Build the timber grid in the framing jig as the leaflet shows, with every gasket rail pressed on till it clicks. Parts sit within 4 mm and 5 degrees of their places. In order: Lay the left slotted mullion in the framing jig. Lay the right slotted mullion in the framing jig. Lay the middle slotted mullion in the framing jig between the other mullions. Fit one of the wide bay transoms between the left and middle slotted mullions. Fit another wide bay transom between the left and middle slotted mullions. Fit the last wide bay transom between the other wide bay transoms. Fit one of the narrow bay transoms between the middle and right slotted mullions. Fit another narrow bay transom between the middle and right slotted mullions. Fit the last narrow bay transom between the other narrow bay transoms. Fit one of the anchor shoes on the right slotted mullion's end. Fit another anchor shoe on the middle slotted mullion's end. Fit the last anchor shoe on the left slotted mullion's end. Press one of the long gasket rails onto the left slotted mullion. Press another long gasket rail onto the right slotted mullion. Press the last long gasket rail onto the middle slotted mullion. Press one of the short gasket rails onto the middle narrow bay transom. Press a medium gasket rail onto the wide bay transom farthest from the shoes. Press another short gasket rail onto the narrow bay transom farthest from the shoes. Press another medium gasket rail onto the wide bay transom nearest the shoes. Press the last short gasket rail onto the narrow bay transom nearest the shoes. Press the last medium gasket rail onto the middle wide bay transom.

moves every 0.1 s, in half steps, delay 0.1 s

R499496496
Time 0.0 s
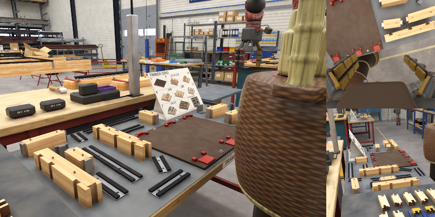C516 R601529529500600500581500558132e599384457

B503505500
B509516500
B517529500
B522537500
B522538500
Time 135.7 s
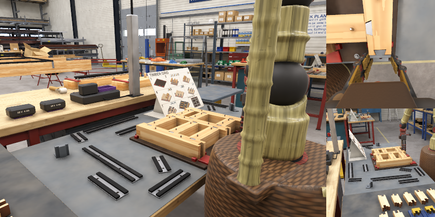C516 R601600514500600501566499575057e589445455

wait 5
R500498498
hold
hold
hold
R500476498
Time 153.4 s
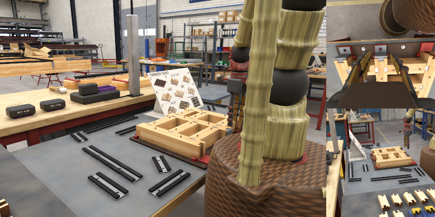C516 R574579484499600501433500426061e576428420

hold
R502498498
hold
hold
hold
B501498500
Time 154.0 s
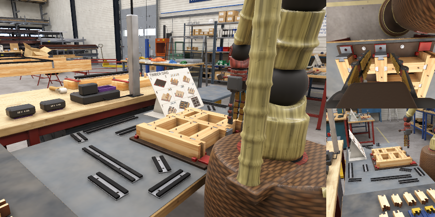C516 R574577484499600500433500426061e576427419

B502490500
B505480500
B507469500
B510459500
B512450500
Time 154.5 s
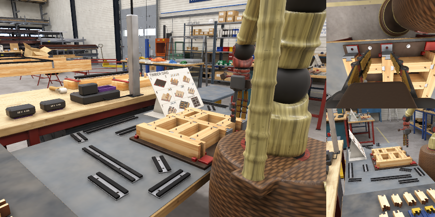C516 R581577492500600501433500426061e581427425

B513443501
B515438501
B516435500
B516433500
B516433500
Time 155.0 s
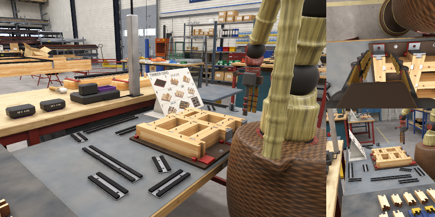C516 R602577516499600501433500426061e601427448

B515435500
B514439500
B513445501
B512452501
B509461500
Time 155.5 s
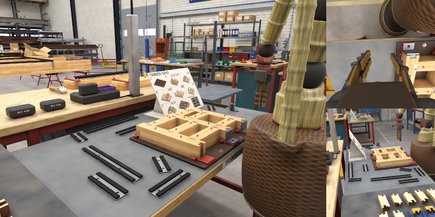C516 R624577541499600500433500425061e623427473

B507471500
B504482500
hold
hold
hold
